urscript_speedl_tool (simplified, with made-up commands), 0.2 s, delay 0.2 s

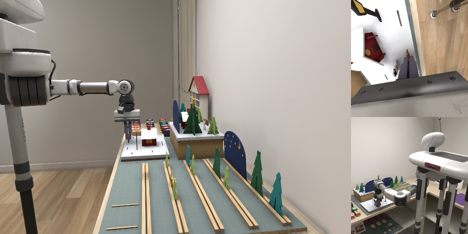R -217 277 1068, 0 100 -1, -99 0 -13, 2. Base. Camera 334, 0 17 98, 100 1 0

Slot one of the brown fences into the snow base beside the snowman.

speedl(in_tool([0.000, 0.000, 0.018, 0.00, 0.00, 0.00]), a=5)
rq_move(255)
set_base([0.000, 0.000, 0.00])
